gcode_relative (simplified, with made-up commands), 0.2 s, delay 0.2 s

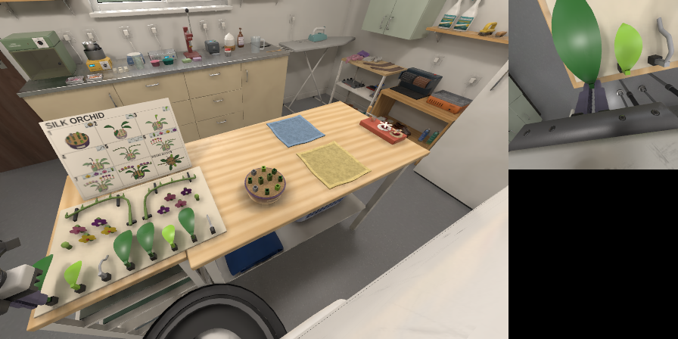R 554 392 64, -2 0 -100, 0 -100 0, 7. Base. Camera 242 -36 606, 62 -31 -72, -45 -89 0

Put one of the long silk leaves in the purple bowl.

G91 G1 X2.9 Y-39.5 Z16.6 A-0.1 B0.3 C-4.8 S0.0
